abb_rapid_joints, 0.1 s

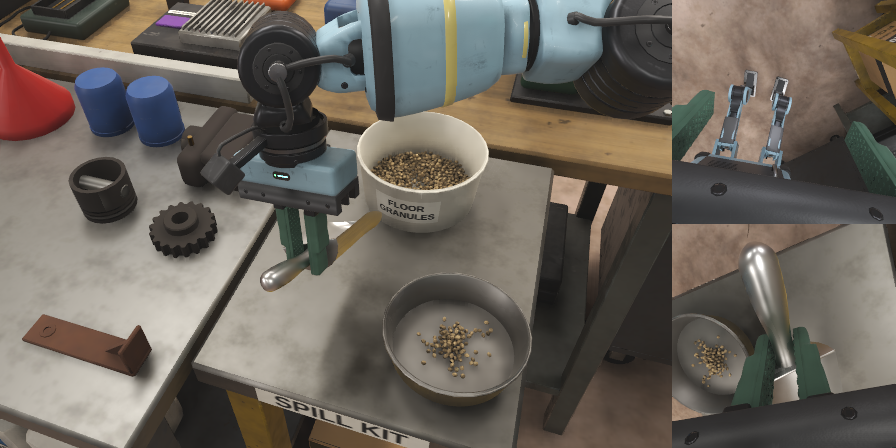R joints -37 134 36 33 -36 89 -60, 587 -566 130, 8 25 -96, 61 -77 -16, 17. L joints 145 -1 -71 70 -68 115 -100, 430 -45 340, 0 0 -100, 0 -100 0, 110. Torso joints 394. Camera 714 -185 583, -27 -65 -71, -90 43 -4
T_ROB_R: MoveAbsJ [-36.9,133.8,36.2,33.2,-36.4,88.7,-60.3], vmax, fine, tool0;
T_ROB_R: g_MoveTo 17.1;
T_ROB_L: MoveAbsJ [145.3,-0.7,-71.0,69.9,-68.2,115.1,-99.6], vmax, fine, tool0;
T_ROB_L: g_MoveTo 110.0;
Set_torso [394.3];

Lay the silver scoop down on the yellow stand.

T_ROB_R: MoveAbsJ [-38.1,135.6,32.9,33.8,-41.0,83.6,-61.3], vmax, fine, tool0;
T_ROB_R: g_MoveTo 0.0;
